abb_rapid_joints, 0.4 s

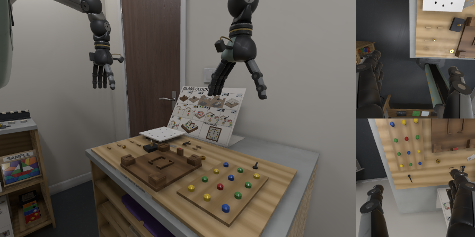R joints 115 29 -111 84 -84 22 52, 597 -202 270, -1 0 -100, 0 100 0, 126, tips 0 -75 145, 23 74 147, 0 74 147, -23 74 147. L joints -22 131 27 129 -63 27 -116, 415 317 280, 0 0 -100, 0 -100 0, 126, tips 0 76 145, 23 -74 147, 0 -74 147, -23 -74 147. Torso joints 817. Base. Camera 134 -454 303, 66 72 -22, 73 -68 0
T_ROB_R: MoveAbsJ [114.9,29.0,-111.2,84.1,-83.8,22.3,52.3], vmax, fine, tool0;
T_ROB_R: g_MoveTo 126.1;
T_ROB_R: Set_thumb [0.0,-75.3,145.1];
T_ROB_R: Set_index [23.0,73.6,146.7];
T_ROB_R: Set_middle [0.0,73.6,146.7];
T_ROB_R: Set_ring [-23.0,73.6,146.7];
T_ROB_L: MoveAbsJ [-22.0,131.5,26.7,129.2,-62.7,27.5,-116.2], vmax, fine, tool0;
T_ROB_L: g_MoveTo 126.1;
T_ROB_L: Set_thumb [0.0,75.7,144.9];
T_ROB_L: Set_index [23.0,-74.1,146.5];
T_ROB_L: Set_middle [0.0,-74.1,146.5];
T_ROB_L: Set_ring [-23.0,-74.1,146.5];
Set_torso [816.5];
Set_base [0.0,0.0,0.0];

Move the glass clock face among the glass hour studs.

T_ROB_R: MoveAbsJ [115.1,29.5,-111.0,85.0,-83.9,22.1,52.7], vmax, fine, tool0;
T_ROB_L: MoveAbsJ [-21.5,131.3,26.7,129.7,-62.9,27.4,-116.0], vmax, fine, tool0;
Set_base [24.6,-5.1,2.3];
